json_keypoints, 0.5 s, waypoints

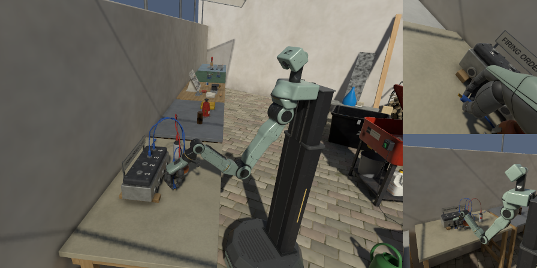R 703 20 55, 3 0 -100, 100 -4 3, 10, tips 19 40 149, 31 69 150, 8 69 150, -14 51 68. Base. Camera 887 1122 870, -26 -88 -40, -96 27 4
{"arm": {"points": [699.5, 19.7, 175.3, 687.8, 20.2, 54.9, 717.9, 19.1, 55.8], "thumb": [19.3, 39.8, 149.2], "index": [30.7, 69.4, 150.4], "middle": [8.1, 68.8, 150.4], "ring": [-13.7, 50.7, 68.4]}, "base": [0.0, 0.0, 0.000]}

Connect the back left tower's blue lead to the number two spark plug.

{"arm": {"points": [721.4, 7.7, 286.6, 735.3, 8.8, 167.0, 754.8, 9.5, 171.0], "thumb": [21.4, 61.4, 142.3], "index": [28.7, 59.7, 146.3], "middle": [7.3, 58.0, 145.5], "ring": [-13.7, 51.4, 67.0]}, "base": [-0.1, 0.0, 0.000]}
